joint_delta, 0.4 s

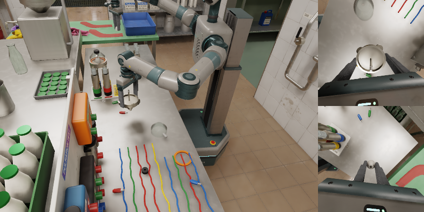R joints 111 45 -101 72 -78 98 -12, 693 -403 259, 0 0 -100, 62 -78 0, 31. L joints 91 59 -86 102 91 -95 4, 589 388 131, 0 0 -100, 63 78 0, 106. Torso joints 600. Base. Camera 531 1359 888, -9 -77 -64, -100 9 4

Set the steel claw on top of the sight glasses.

R500501500501500500500495 L546369512539548468569490 B500500500
